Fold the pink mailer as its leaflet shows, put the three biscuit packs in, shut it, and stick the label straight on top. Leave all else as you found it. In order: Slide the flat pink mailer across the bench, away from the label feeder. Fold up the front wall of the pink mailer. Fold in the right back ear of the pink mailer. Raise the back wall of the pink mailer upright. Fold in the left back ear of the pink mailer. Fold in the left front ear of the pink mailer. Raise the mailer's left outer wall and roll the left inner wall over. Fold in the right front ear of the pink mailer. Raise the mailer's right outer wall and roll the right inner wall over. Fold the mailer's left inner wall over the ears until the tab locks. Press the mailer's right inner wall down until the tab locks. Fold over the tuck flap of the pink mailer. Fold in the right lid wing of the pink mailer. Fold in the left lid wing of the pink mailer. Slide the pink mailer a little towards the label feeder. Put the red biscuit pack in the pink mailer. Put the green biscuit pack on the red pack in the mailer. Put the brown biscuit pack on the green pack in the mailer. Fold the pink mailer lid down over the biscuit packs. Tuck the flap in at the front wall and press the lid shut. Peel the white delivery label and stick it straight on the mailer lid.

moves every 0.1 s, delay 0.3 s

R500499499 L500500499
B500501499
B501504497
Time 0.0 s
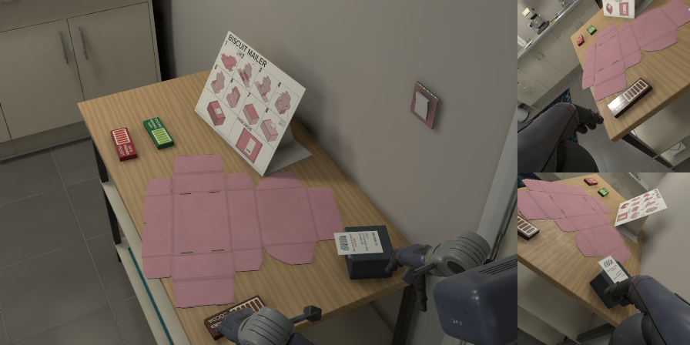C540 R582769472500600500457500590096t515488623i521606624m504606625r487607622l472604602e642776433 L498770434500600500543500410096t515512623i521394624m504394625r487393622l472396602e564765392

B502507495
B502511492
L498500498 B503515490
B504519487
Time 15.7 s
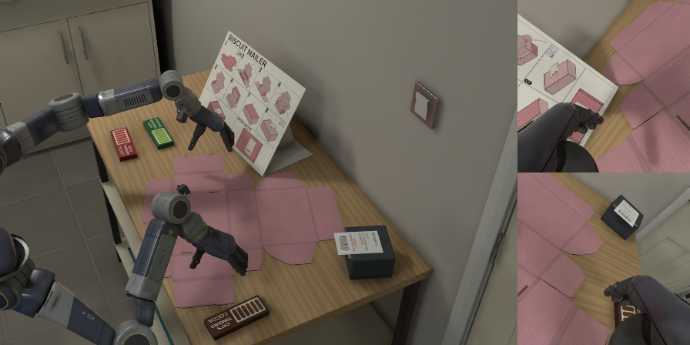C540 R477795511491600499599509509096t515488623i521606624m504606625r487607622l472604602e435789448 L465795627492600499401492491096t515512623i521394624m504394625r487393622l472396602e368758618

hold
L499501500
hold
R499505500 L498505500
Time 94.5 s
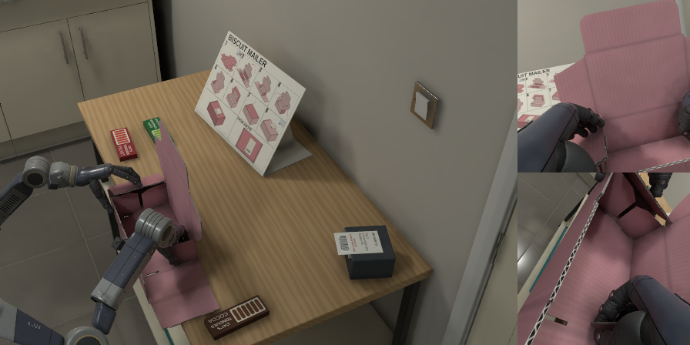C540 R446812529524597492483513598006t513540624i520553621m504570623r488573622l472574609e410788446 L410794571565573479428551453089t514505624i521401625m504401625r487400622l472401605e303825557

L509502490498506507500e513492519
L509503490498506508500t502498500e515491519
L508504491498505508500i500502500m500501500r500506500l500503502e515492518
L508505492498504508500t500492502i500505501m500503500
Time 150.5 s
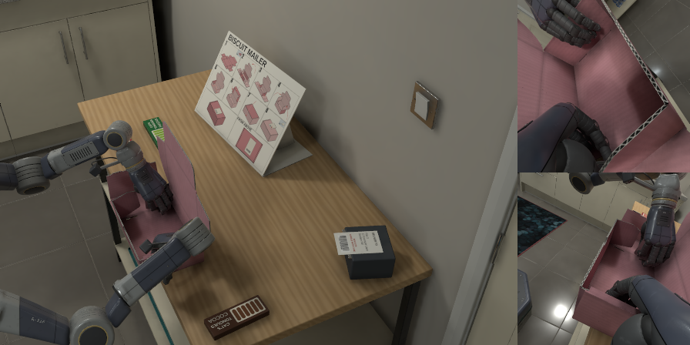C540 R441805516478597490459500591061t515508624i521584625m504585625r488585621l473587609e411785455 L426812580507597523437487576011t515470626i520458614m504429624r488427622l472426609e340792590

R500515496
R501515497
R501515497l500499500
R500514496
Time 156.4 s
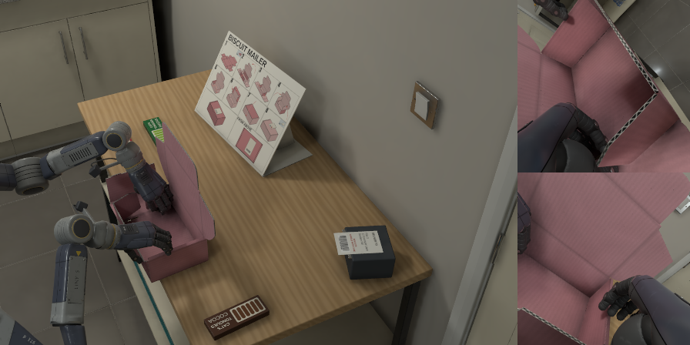C540 R435793520525596513585472544053t515511625i521579625m504580624r488580621l473582609e404796437 L426812580508597523437487576011t514470626i520458614m504430623r488427622l472426609e340792590

Rt502522497i500491499m501495501
Rt501518498i500494500
R501508501t501508499m501493501r500496500l500496500
R501509501499500503500t500503500i500501500m500494501
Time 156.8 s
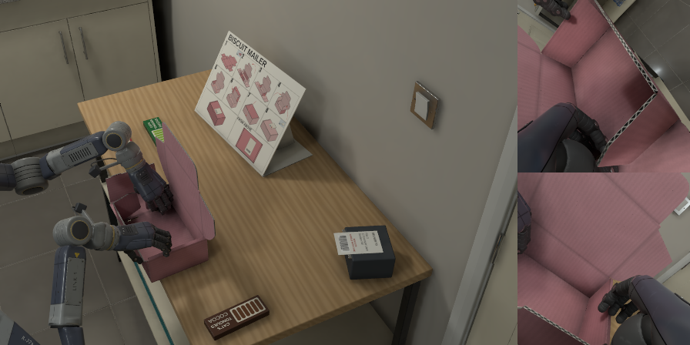C540 R435793520527595513585470543045t515517624i521574625m503580624r488575621l472577609e403797437 L426812580508597523437487576011t514470626i520458614m504430623r488427622l472426609e340792590

R500510501498500505500t500501500i500502500m500495501
R500511501497500507500t499500500i500503500
R500513501497500507500t500499500i500503500
R500514501496500507500i500501500r500499500l500499500e503497501
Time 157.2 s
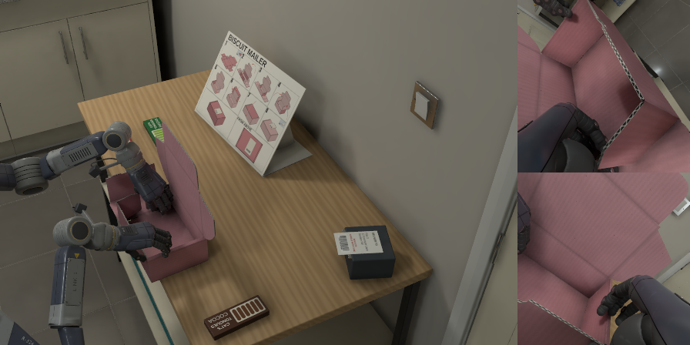C540 R435793520527595513585470543040t515521624i521571625m504580624r488571621l472573609e403797437 L426812580508597523437487576011t514470626i520457614m504430623r488427622l472426609e340792590

R500515501496500508500i500501500
R500517501
Rt500499500
hold
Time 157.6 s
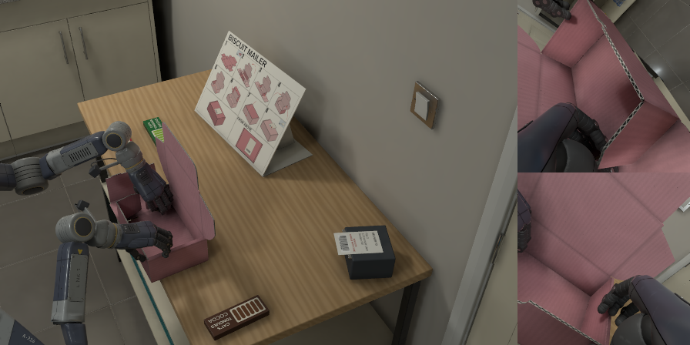C540 R435793520523597511586474544043t515519624i521574625m504580622r488570621l472572609e405795438 L426812580508597523437487576011t514470626i520457614m504430623r488427622l472426609e340792590

hold
R497506499498500504500i500501501r499501500l500501500 L499513501
R496496498499498503500t500497500i500504501m501498503r499506500l500506501 L499514501
R499489498499489503500t500495500i500507500m500501502r500511500l500510500 L499515502
R503486497498481504500t500494500m500503500r500511500l501508500 L498516502
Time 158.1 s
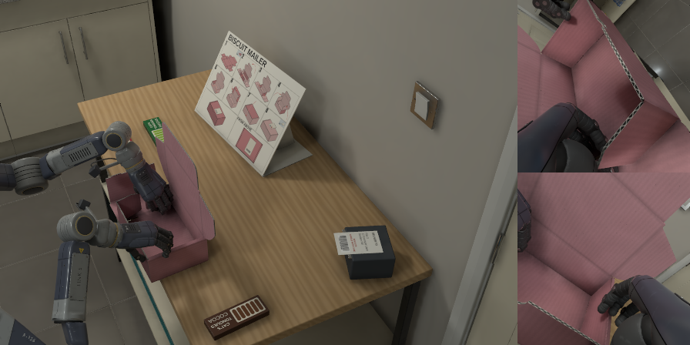C540 R436793520523597511586475544044t515518624i521574625m504579622r488570621l472572609e405795438 L426812580508597523437487576011t514470626i520457614m504430623r488427622l472426609e340792590

R505490497497477505500m500504500l500507499
R506495499497476506500i500502500l500504500
R507498499498476506500e502491489
R507498499498476506500
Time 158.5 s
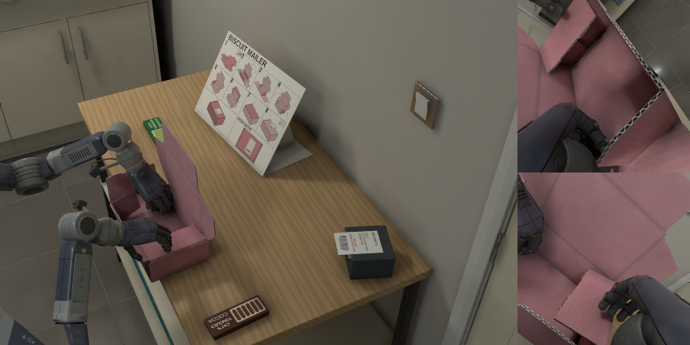C540 R435789519518598511579479557052t515513624i521581625m504581625r487580621l473581609e406792436 L426812580508597524437487576011t514470626i520457614m504430623r488427622l472426609e340792590

R507498499498476506500 Lt503495499
R506498500497475506500
R506499500497475505500
R506499500497475505500
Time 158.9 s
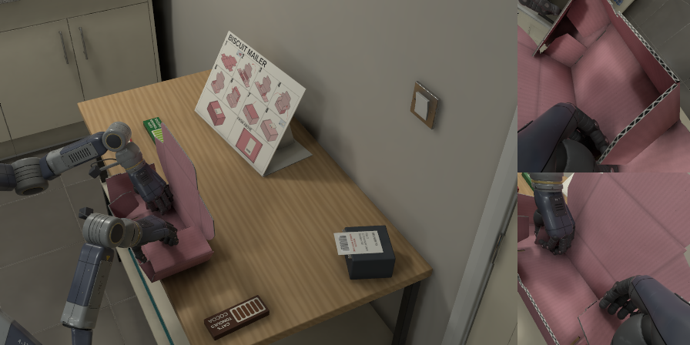C540 R437788518505599511554488583056t515511624i521582625m504582625r487583621l472585609e408789431 L426812579508597524437486576011t514470626i520457614m504430623r488427622l472426609e340792590

R506498500497476506500
R506498500497476506500
R506499500497475505500
R506499500497475505500
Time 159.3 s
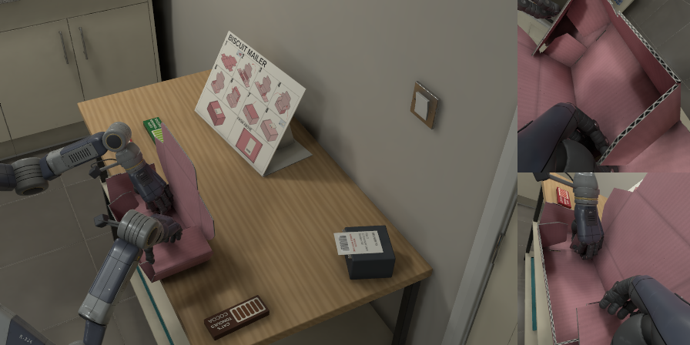C540 R440787517493600507520495598056t515511624i521583625m504582625r487583621l472585609e411783434 L426812579508597524437486576011t514471626i520458614m504431623r488427622l472426609e340792590

R506499500497476505500
R506501501497477505500
R504514501498482504500
R502529501499488503500e500501510
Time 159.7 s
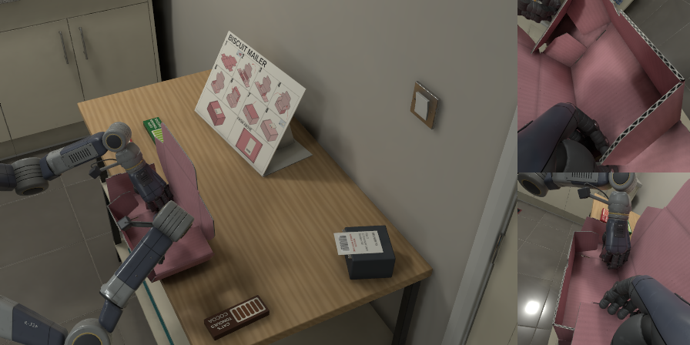C540 R442786516483599498483499598056t515511624i521583625m504582625r487583621l472585609e416774442 L426812579508597524437486576011t514471625i520458614m504431623r488427622l472426609e340792590

R502542499498494502500m500500501
R502545499
R502552497r499501502
R504503502499500501500m498502504r499502503 L503503502500500501500
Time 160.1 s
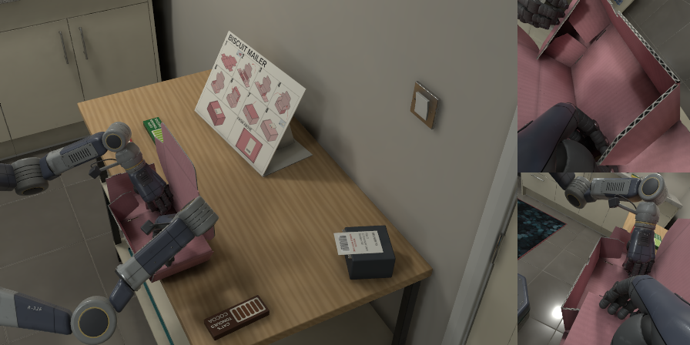C540 R443790516479597491456498590056t515511624i521582625m504582624r487582621l472585609e418769451 L426812579508597524437486576011t514470625i520458614m504431623r488427622l472426609e340792590

R505502502498500501500 L505503502500500501500
Rt500501500m498502503r499502502 Li500506496
hold
R499505498r500501500
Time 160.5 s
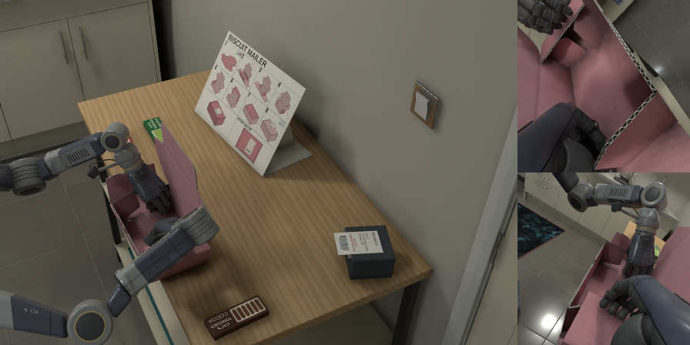C540 R444791517479598499453491588056t515511624i521583625m505581624r488581620l472585609e417772451 L426812579509597524437486576010t512469625i520458614m504431623r488427622l472426609e340792590

R499500500500500500500m499498502 Lt503496500
hold
hold
Rm500499500
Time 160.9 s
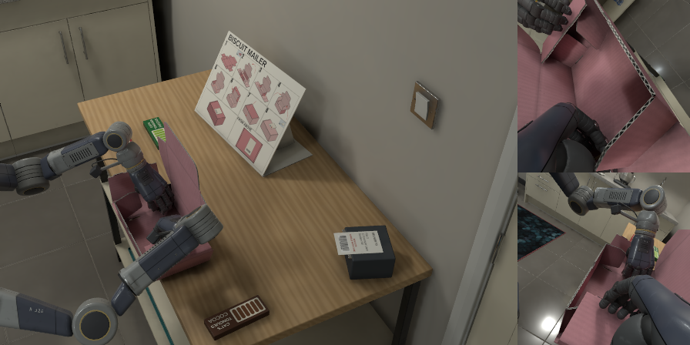C540 R444791518478598500453490588057t515511624i521583625m503584626r487583622l472585609e417772451 L427812580509597524437487576010t513470625i520458614m504431623r488427622l472426609e340792590

hold
R499500500500500500500m501500499
Rm501500499
hold
